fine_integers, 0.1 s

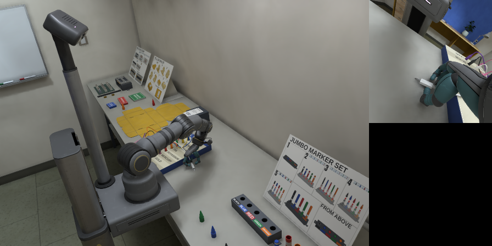R 390 252 13, -3 -19 -98, -99 17 0, 13, tips 14 21 90, 14 58 91, 5 37 62. Base. Camera -123 -1073 981, 32 84 -45, 90 -42 -14
38957,25222,1294,19282,-22805,1954,1299,1403,2143,9035,1418,5751,9144,517,3652,6241,0,0,0

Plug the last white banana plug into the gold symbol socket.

38980,25230,813,19292,-22814,1973,1289,1419,2088,9047,1410,5734,9144,512,3673,6223,7,-12,1
